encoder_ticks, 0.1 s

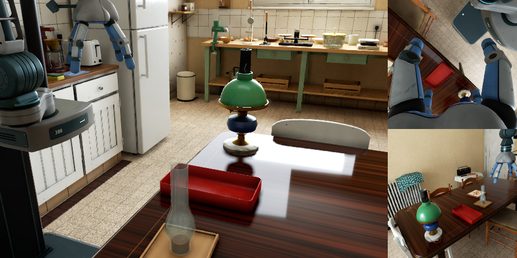R joints 52 -59 -16 106 -44 90 -40, 383 -53 380, 0 0 -100, 0 100 0, 160, tips 0 -93 158, 93 0 158, 0 93 158, -93 0 158. Torso joints 592. Base. Camera 954 -795 526, -36 87 -35, 92 38 0
2644,1375,1869,3252,1553,3071,1597,160,0,-93,158,93,0,158,0,93,158,-93,0,158,592,0,0,2048

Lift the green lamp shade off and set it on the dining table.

2639,1380,1871,3251,1556,3071,1593,160,0,-93,158,93,0,158,0,93,158,-93,0,158,592,2,0,2049
